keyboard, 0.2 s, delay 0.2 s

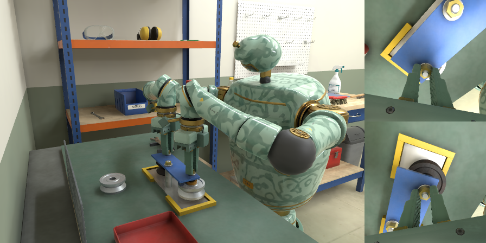R -51 332 867, 1 100 0, 53 -1 85, 16. L 26 332 716, 0 100 0, 53 0 85, 16. Base. Camera 446, 0 26 97, 100 0 0

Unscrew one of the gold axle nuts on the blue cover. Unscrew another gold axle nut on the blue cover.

R> q23 x16 L> s1 q23 x16
